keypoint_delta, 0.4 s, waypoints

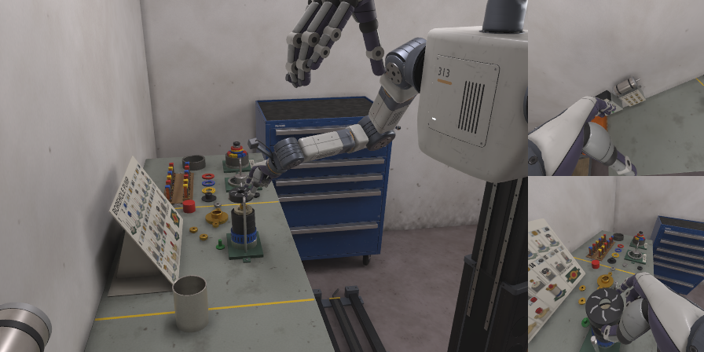R -58 591 1278, -51 86 -6, -13 0 99, 41, tips 15 10 124, 15 87 126, 6 45 63, -10 42 56, -22 41 51. L 89 92 550, 0 100 0, 92 0 38, 96, tips 15 12 123, 21 -106 124, 4 -106 125, -13 -107 122, -28 -104 102. Base. Camera 1589, 0 39 92, 100 1 0

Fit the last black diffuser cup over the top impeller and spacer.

R509523498491496517495495487t501516498i501484499m500500500r500500500l501500500 L500500500 B500500500
